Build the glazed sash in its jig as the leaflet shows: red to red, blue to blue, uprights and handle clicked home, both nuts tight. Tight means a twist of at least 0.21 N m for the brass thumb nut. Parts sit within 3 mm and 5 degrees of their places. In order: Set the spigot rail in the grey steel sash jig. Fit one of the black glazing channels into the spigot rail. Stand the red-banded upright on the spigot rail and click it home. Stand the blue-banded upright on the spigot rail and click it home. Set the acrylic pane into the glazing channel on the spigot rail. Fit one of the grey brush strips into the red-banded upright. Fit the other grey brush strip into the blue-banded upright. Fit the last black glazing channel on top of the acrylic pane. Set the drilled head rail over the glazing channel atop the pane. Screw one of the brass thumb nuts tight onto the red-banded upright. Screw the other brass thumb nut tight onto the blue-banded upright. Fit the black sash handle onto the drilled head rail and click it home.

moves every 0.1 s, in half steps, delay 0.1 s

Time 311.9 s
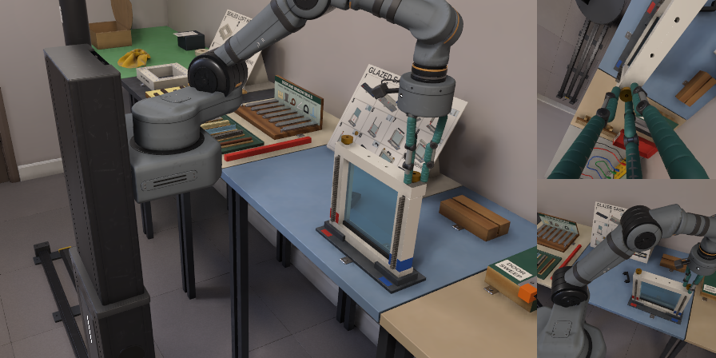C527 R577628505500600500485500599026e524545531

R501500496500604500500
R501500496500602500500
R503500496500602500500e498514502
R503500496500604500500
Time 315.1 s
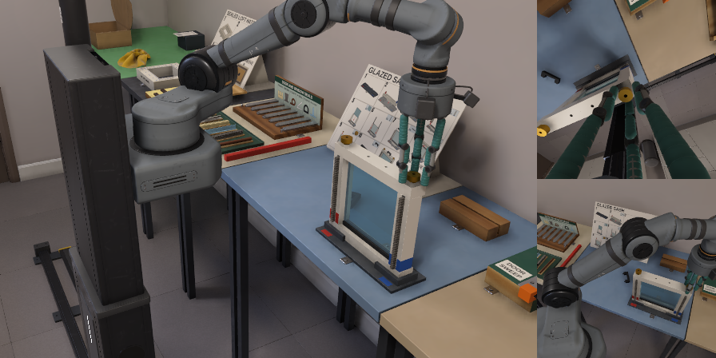C527 R577628505500600500578500438034e524553532

R500500500500390500500
R500498500500390500500
R500500500500390500500e500492500
R500500500500390500500
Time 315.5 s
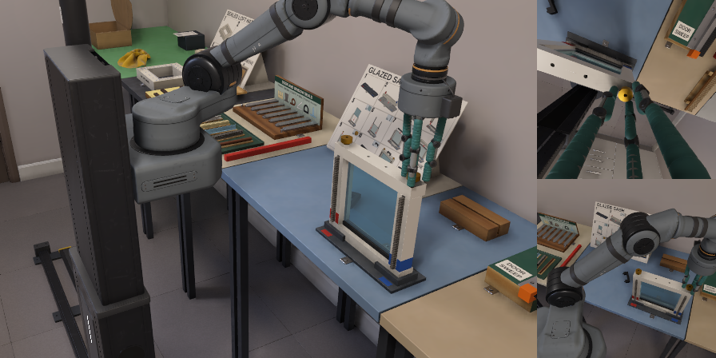C527 R577628505500600500599500515034e524550532

R500500500500390500500
R500500500502390500500
R500500500502390500500
R500500498500388500500
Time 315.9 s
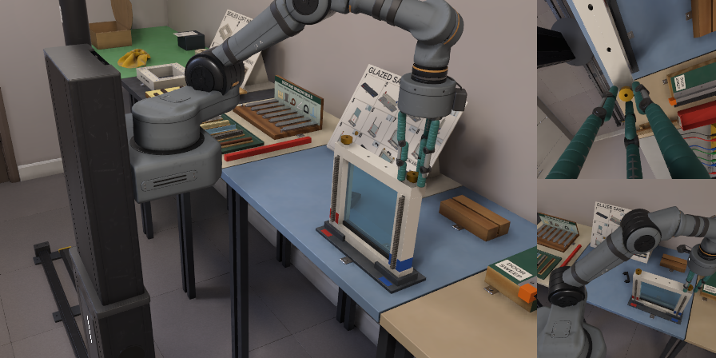C527 R577628505500600500555500583034e524547532

R500500500500390500500e500496500
R500498500500390500500
R500500500500390500500
R500500500500388500500
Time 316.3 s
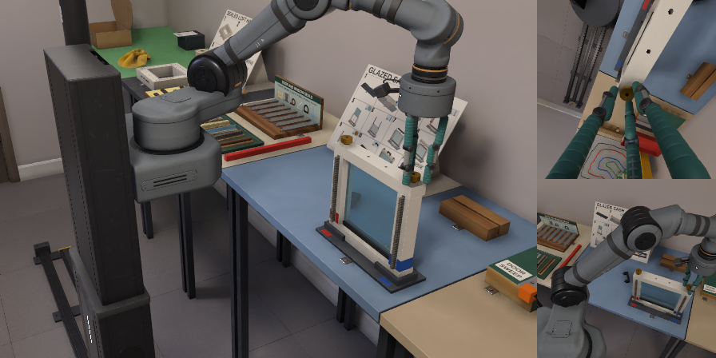C527 R577628505500600500476500597034e524545531

R500500500502388500500
R500500500500390500500
R500500500500406500488
R500500500500482500500e500502500
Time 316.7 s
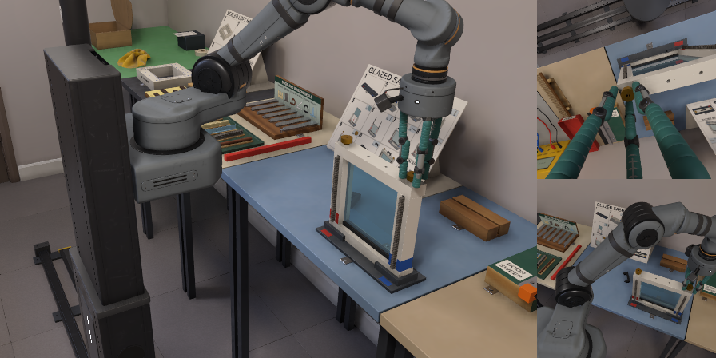C527 R577628505500600500412500548034e525542531

R500500500500564500500
R500500500500604500500
R502500498500612500500
R501500496500612500500e498514502
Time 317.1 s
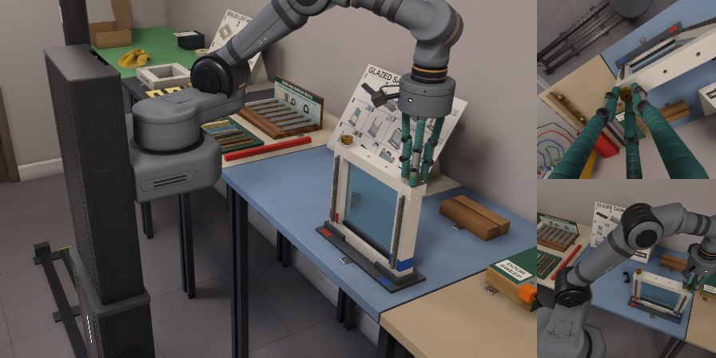C527 R577628505500600500442500581026e525543531

R501500496500612500500
R501500496500612500500
R503500496500612500500
R503500496500612500500e502516500
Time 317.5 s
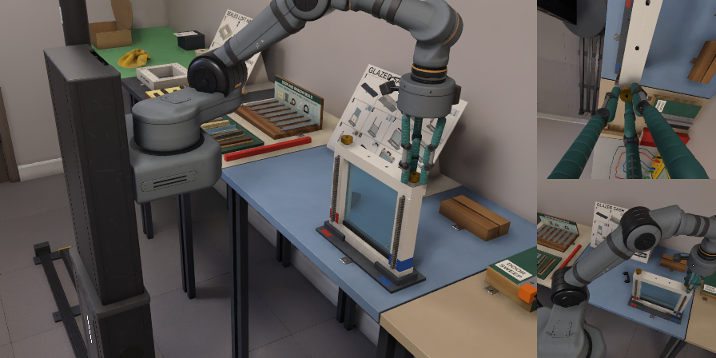C527 R577628505500600500522500598026e524546531

R503500494500610500500
R501500494498610500500
R501500494498612500500
R501500494498612500500
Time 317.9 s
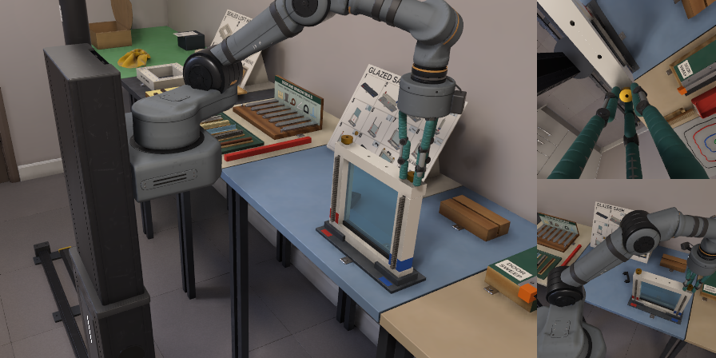C527 R577628506500600500587500549026e524548532

R501500494498610500500e502518500
R501500494500610500500
R501500494500612500500
R503500494500612502500
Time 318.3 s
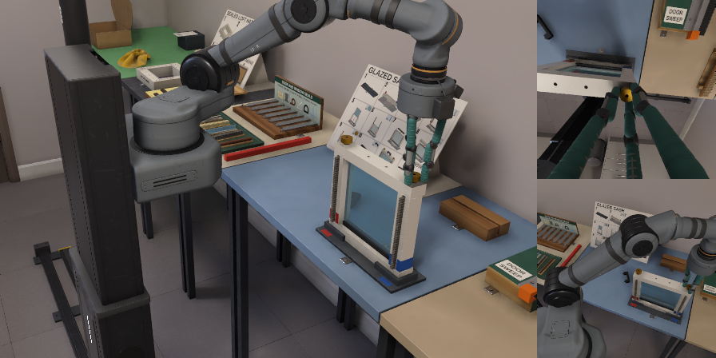C527 R577628506500600500595500469026e524551532

R503500494498610502500
R501500494498610500500e500518502
R501500494498612500500
R501500494498612500500
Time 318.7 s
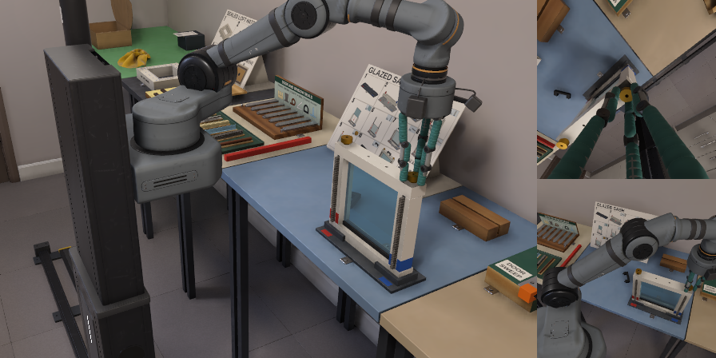C527 R577628505500600501541500409026e524554532

R501500494500612502500
R501500494500612502500
R501500496498604502500
R501500496498564500500e500516498
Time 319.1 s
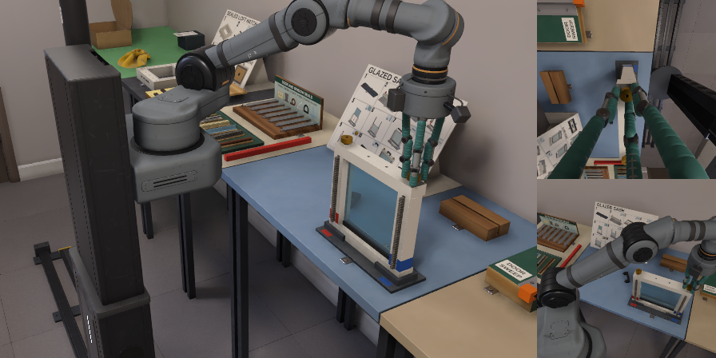C527 R577629505500600500460500408026e524557532

R501500496500522500500
R501500496
hold
R501500496500492500510
